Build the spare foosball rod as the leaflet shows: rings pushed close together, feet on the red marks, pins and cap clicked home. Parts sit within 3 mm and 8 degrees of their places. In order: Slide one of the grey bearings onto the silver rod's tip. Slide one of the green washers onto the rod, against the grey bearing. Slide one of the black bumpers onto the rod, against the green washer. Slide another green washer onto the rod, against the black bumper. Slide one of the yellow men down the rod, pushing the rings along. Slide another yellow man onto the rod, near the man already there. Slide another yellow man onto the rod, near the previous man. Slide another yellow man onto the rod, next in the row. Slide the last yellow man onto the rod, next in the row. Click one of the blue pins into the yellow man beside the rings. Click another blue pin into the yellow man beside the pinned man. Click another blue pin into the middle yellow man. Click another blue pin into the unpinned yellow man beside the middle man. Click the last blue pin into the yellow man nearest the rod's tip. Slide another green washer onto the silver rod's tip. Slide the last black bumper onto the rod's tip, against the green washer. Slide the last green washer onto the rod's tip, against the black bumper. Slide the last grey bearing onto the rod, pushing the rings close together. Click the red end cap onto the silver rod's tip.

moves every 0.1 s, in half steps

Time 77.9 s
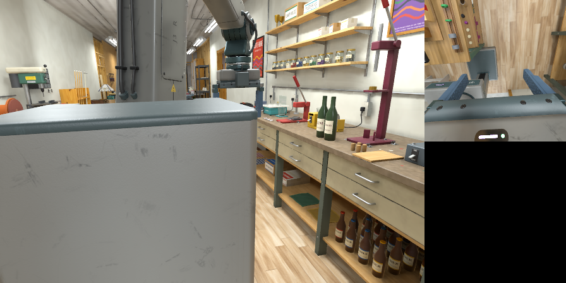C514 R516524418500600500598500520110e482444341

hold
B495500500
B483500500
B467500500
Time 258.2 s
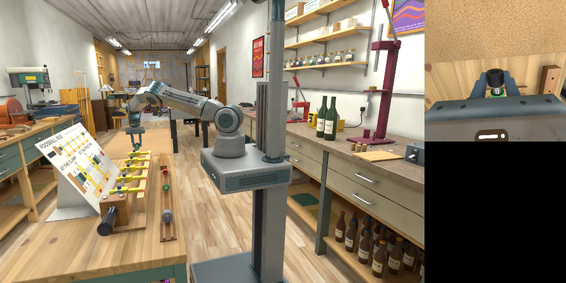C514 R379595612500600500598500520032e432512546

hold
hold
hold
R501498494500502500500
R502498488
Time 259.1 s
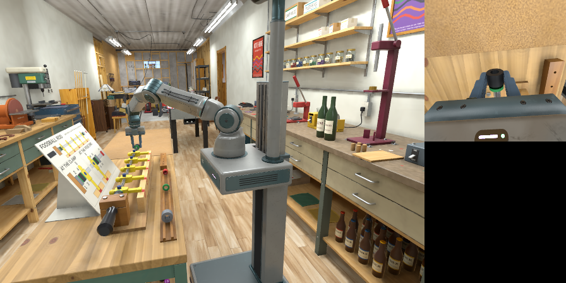C514 R381596606500600500598500519032e430508540

R507500465
R506498469
R504500480
hold
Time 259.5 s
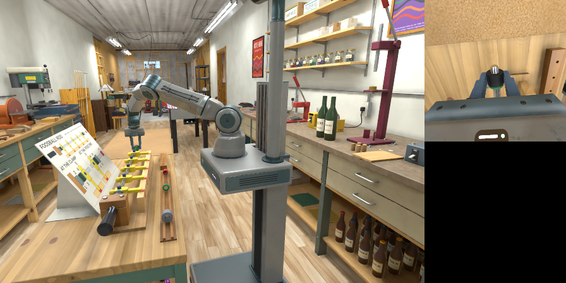C514 R382596600500600500598500519032e430504534

hold
hold
R500498500500500500513
hold
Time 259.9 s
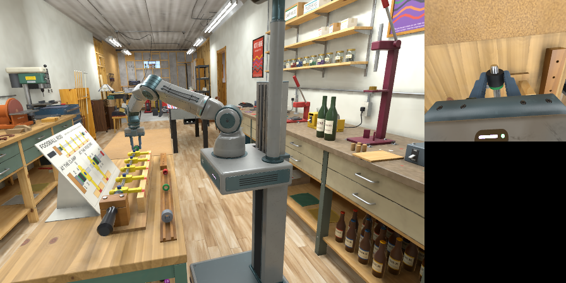C514 R382596600500600500598500519033e430504534

hold
hold
R500496500
R500478500
R503458495
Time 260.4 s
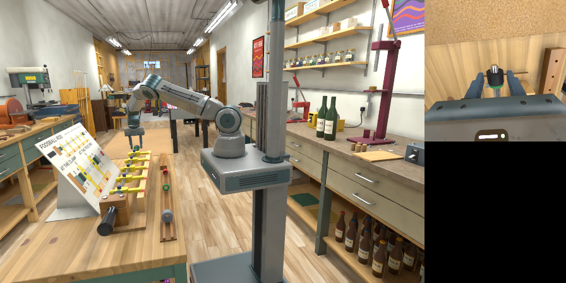C514 R382595600501600500598499519045e431503534

R513450478
R525452458
R538464434e519440435
R545476417e524438421
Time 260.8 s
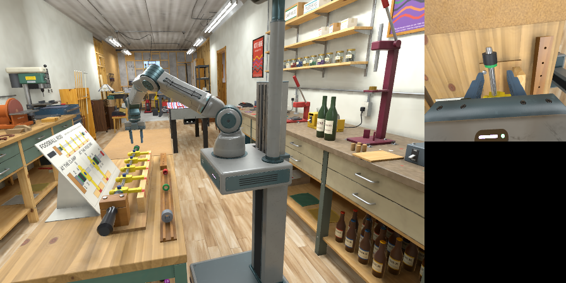C514 R386585594500600500598500519045e434492525

R549490410e530440422
R551498408e533446427
R553502409e536450432
R553502409e539452436
